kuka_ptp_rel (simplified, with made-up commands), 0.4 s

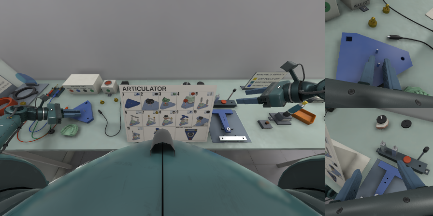R joints -20 68 26 119 -88 62 -24, 427 -351 209, 54 46 -70, 65 -76 -1, 72. L joints 12 58 -9 58 -66 72 -92, 463 485 36, 46 -64 -61, -81 -59 0, 17. Torso joints 462. Base. Head 0 52. Camera 104 0 543, 62 0 -79, 0 -100 0

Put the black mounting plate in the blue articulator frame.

R: PTP_REL {A1 5.17, A2 4.56, A3 -7.77, A4 -1.58, A5 -1.73, A6 -5.17, A7 5.58}
L: PTP_REL {A1 -1.94, A2 1.66, A3 1.22, A4 3.07, A5 0.91, A6 -0.82, A7 2.22}
